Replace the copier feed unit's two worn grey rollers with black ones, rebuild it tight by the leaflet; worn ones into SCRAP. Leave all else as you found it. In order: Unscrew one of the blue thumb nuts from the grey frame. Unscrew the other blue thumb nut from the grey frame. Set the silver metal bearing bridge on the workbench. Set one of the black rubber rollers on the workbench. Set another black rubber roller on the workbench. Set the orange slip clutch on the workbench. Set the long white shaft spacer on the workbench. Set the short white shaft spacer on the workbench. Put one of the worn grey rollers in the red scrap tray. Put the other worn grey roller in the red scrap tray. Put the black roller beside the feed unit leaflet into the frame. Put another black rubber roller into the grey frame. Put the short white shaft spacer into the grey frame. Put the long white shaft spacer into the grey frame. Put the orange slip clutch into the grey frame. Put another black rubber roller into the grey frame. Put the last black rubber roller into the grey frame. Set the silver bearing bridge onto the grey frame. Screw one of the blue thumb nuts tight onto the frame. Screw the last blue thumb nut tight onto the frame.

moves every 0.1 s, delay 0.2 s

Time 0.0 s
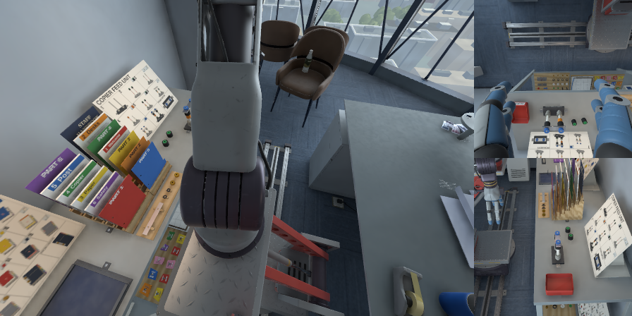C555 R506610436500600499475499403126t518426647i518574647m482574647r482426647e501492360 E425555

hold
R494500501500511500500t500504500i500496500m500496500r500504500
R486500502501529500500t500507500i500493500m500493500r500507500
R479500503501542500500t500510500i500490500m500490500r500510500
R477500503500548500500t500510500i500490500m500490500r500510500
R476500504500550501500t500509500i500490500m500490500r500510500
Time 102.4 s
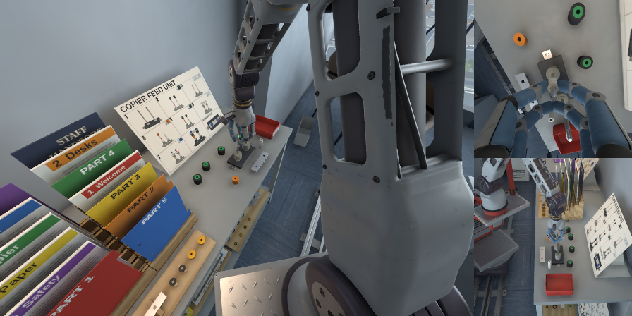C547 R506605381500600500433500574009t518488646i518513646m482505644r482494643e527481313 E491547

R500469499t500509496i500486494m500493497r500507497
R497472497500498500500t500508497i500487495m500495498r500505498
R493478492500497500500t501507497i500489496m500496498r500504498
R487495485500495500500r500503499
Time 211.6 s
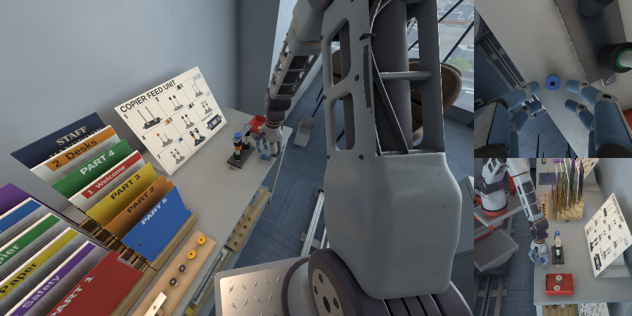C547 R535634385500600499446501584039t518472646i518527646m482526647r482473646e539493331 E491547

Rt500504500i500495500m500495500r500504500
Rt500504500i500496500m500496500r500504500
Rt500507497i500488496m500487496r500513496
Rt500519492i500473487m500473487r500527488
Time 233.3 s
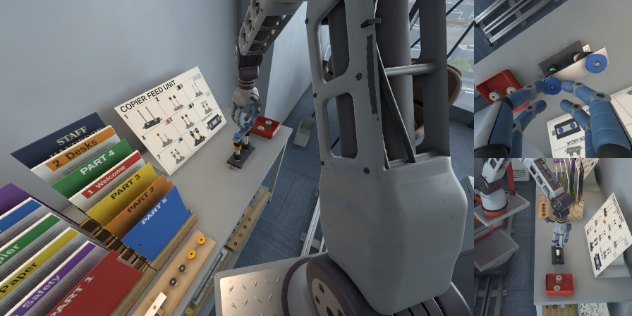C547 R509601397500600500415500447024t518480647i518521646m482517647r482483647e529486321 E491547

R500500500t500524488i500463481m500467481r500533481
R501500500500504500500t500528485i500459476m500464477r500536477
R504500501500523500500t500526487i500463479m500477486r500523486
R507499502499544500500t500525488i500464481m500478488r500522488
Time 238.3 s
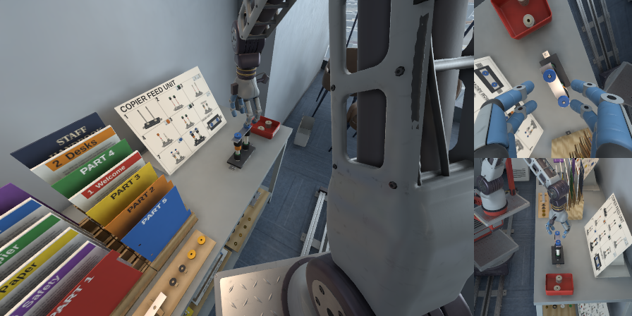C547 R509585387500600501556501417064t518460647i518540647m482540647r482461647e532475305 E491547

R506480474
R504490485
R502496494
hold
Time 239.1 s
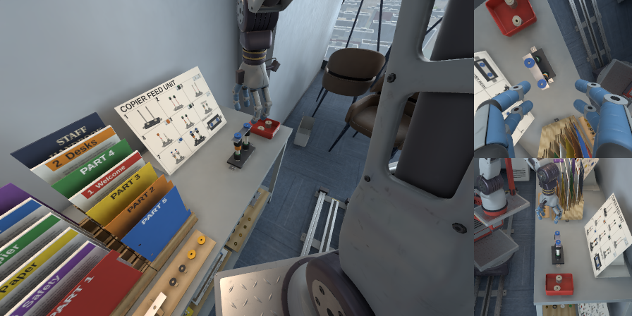C547 R512574374500600500556500417070t518457647i518543647m482543647r482457647e535469292 E491547

hold
hold
hold
hold
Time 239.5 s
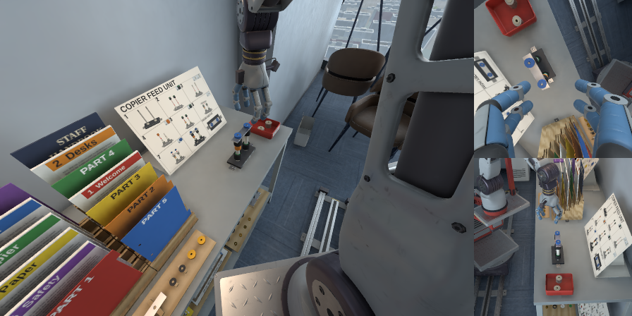C547 R512574374500600500556500417070t518457647i518543647m482543647r482457647e535469292 E491547

done
